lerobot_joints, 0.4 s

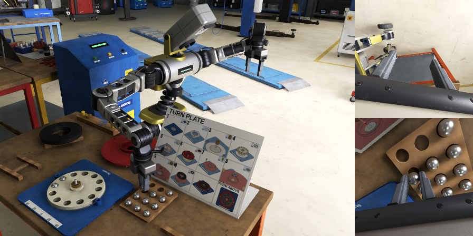R joints 83 82 -93 78 -89 80 98, 392 -554 41, 0 0 -100, 98 -21 0, 23. L joints 112 45 -76 101 -68 115 -42, 390 200 317, 0 0 -100, 97 -25 0, 70. Torso joints 415. Base. Camera 1100 -1151 793, -60 66 -45, 74 68 1
{"right_j1.pos": 83.3, "right_j2.pos": 82.1, "right_j3.pos": -93.4, "right_j4.pos": 78.4, "right_j5.pos": -89.0, "right_j6.pos": 79.9, "right_j7.pos": 98.2, "right_grip.pos": 21, "left_j1.pos": 111.7, "left_j2.pos": 45.2, "left_j3.pos": -75.7, "left_j4.pos": 100.7, "left_j5.pos": -67.5, "left_j6.pos": 115.5, "left_j7.pos": -42.1, "left_grip.pos": 64, "t1.pos": 414.5, "forward.pos": 0.0, "left.pos": 0.0, "turn_left.pos": 0.0}

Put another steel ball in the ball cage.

{"right_j1.pos": 85.6, "right_j2.pos": 90.7, "right_j3.pos": -90.0, "right_j4.pos": 79.2, "right_j5.pos": -92.5, "right_j6.pos": 85.4, "right_j7.pos": 90.7, "right_grip.pos": 15, "left_j1.pos": 111.8, "left_j2.pos": 45.2, "left_j3.pos": -75.7, "left_j4.pos": 100.8, "left_j5.pos": -67.5, "left_j6.pos": 115.5, "left_j7.pos": -42.1, "left_grip.pos": 64, "t1.pos": 414.6, "forward.pos": -0.2, "left.pos": 0.0, "turn_left.pos": 0.0}
